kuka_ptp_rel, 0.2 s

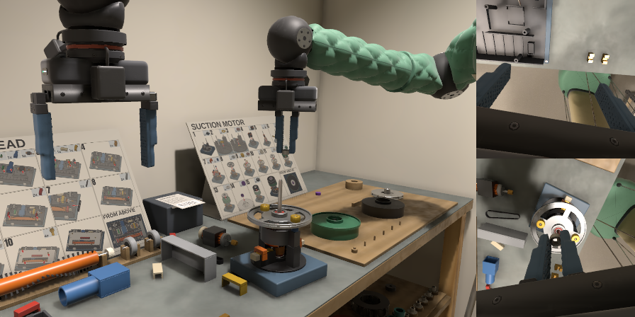R joints 57 32 -78 123 62 -99 138, 554 -2 1076, 0 0 -100, -79 -62 0, 14. L joints 50 85 -72 138 71 -78 55, 456 407 1106, 0 0 -100, 0 -100 0, 110. Torso joints 930. Base. Camera -29 580 1204, 77 -61 -18, -62 -79 1

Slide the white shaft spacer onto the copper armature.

R: PTP_REL {A1 0.15, A2 -2.70, A3 -0.36, A4 0.60, A5 0.00, A6 -1.45, A7 2.96}
R: GRIP(0.0)
L: PTP_REL {A1 0.02, A2 -0.06, A3 0.01, A4 0.05, A5 -0.03, A6 -0.09, A7 0.10}
